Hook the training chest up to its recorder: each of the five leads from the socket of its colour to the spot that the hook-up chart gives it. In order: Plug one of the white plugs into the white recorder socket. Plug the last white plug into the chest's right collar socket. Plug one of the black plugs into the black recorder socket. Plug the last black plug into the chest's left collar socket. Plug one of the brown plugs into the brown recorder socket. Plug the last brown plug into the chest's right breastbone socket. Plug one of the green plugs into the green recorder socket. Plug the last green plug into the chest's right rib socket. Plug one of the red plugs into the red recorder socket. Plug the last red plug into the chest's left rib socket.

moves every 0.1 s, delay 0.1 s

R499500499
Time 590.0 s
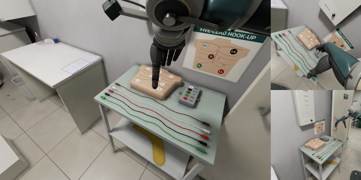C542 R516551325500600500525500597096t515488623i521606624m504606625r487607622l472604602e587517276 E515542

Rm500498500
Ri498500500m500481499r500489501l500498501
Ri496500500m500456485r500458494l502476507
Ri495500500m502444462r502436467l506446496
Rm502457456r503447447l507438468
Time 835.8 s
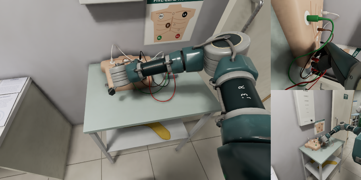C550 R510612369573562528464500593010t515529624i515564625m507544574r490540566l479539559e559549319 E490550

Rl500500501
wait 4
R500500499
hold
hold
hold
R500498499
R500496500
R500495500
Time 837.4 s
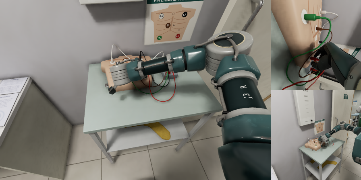C550 R511611369573562528464500593009t515530624i515563625m507544574r491540566l478539559e560548319 E490550

Rt500505500i501495500
Rt500505500
Rt500505500i501495500
Rt500505500i499500500
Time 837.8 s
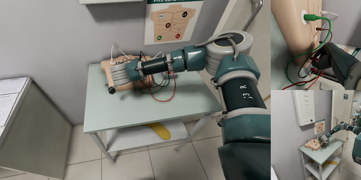C550 R511611369573562528464500593003t515534625i516560626m507544574r491540566l478539559e559548319 E490550

Rt501513496i502487496m500500499r500500499l501500499
Rt503526489i505474489m500500497r500500497l501500497
Rt504535482i507464481
Rm500500497r500500497
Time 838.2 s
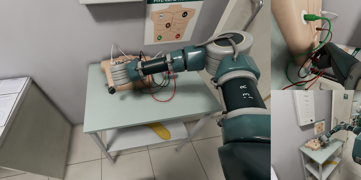C550 R511611369573562528464500593000t515537624i516558626m507544573r491540564l479539558e559548319 E490550

Rm500500497r499500497l500500498
Rm500500497l500500498
Rm500500497r500500497l500500498
Rm500500497r500501497l501501498
hold
Rm500500497r500501497l500501498
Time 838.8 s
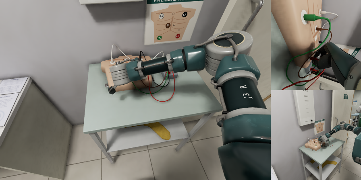C550 R511611369573562528464500593000t515538624i516558626m507544567r490541559l479540554e559548319 E490550

hold
Rm500500497r500501498l500500498
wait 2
R500501498m500501499r499501499l500501499
R501502498
R501504497500498500500
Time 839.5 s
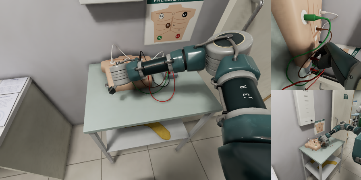C550 R511611369573562528464500593000t515538624i516559626m507545563r490542556l478541551e560548319 E490550

R501506496500496500500
R502507495500492499500
R503508495499489499500
R504509495499487500500
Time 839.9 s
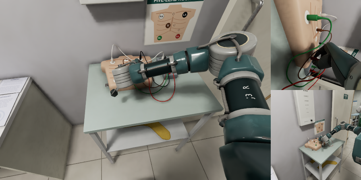C550 R511611369571561535457499590000t514538624i516559626m507545563r490542556l478542551e562548319 E490550

R504509495499485500500
R504509495498484500500e521497492
R504509496498485499500
R504509496498487499500
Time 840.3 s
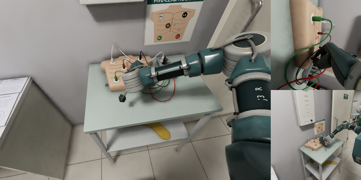C550 R511612369562562549439499579000t512539623i516560626m507545563r490542556l478542551e570547316 E490550

R504508496498489499500
R503508497498493500500
R503508497498496500500
hold
